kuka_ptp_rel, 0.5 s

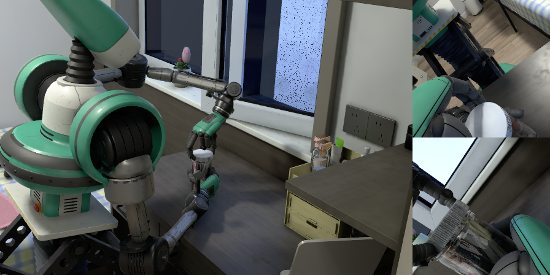R joints 12 5 -36 86 134 -12 -37, 488 136 80, 14 99 6, 99 -14 1, 27, tips 15 21 123, 21 68 124, 4 59 124, -12 64 121, -27 77 108. L joints 100 20 -103 64 124 -107 -135, 483 107 153, -1 -1 -100, 100 0 -1, 60, tips 14 -8 124, 24 -83 125, 7 -83 125, -10 -43 56, -22 -42 51. Torso joints 230. Base. Camera -364 -1079 781, 55 75 -37, 82 -58 3

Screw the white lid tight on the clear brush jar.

R: GRIP(12.7)
L: PTP_REL {A1 0.00, A2 0.03, A3 0.02, A4 0.05, A5 -0.01, A6 0.01, A7 0.03}
L: GRIP(70.3)
L: SET_thumb({thumb_x -1.9, thumb_y 33.0, thumb_z 3.0})
L: SET_index({index_x 1.9, index_y -21.1, index_z 1.0})
L: SET_middle({middle_x -0.3, middle_y -21.1, middle_z 3.2})
L: SET_ring({ring_x 0.1, ring_y 1.1, ring_z 1.1})
L: SET_little({little_x -0.2, little_y 0.5, little_z 1.0})
